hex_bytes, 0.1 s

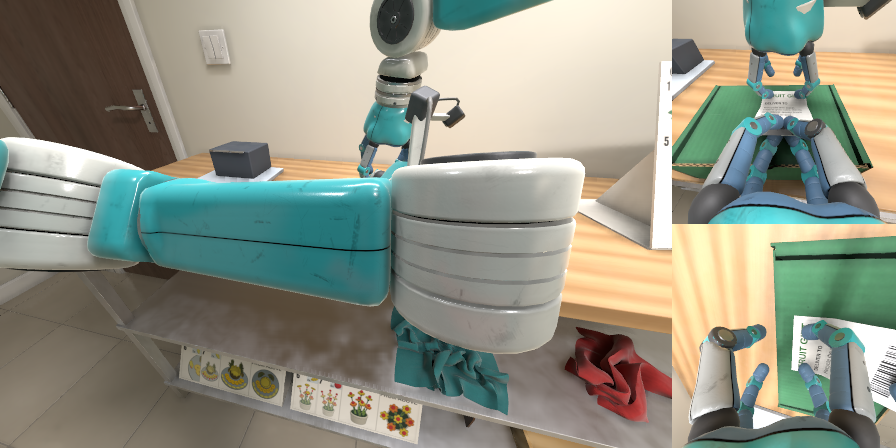R 86 141 391, 2 97 24, -78 17 -61, 55, tips 0 -34 123, 34 0 123, 0 34 122, -35 0 123. L 77 132 284, 8 34 94, 74 -65 17, 4, tips 0 8 124, 10 0 124, 0 -10 123, -9 0 122. Base. Head 12 32. Camera 233, 0 53 85, 100 0 0

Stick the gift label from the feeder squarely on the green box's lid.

8008008008008008008B380080080080080080080080D800800800800800800800800800800D858008577FC83A8007FD8007B77FD7AD800807800800800800800
